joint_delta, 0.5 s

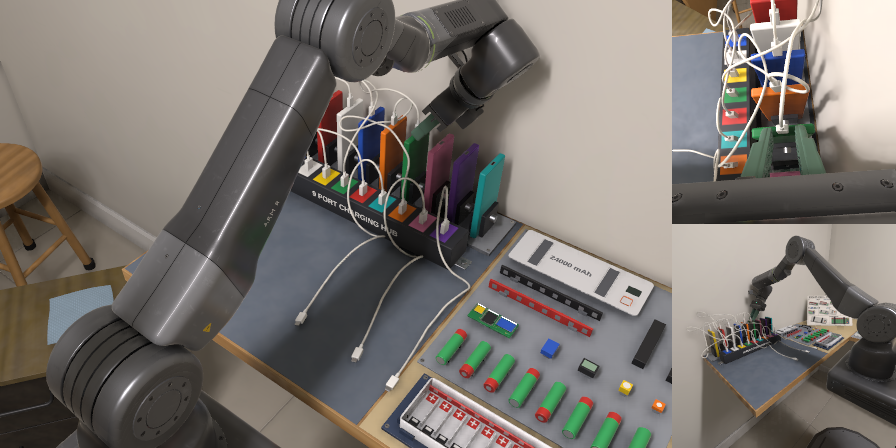R joints 2 61 41 36 81 -98, 746 53 169, 1 58 -82, 100 -1 0, 23. Torso joints 528. Base. Camera -119 -424 836, 58 46 -67, 60 -80 -2

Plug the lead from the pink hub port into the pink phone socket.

R515435575493498488500 B500500500
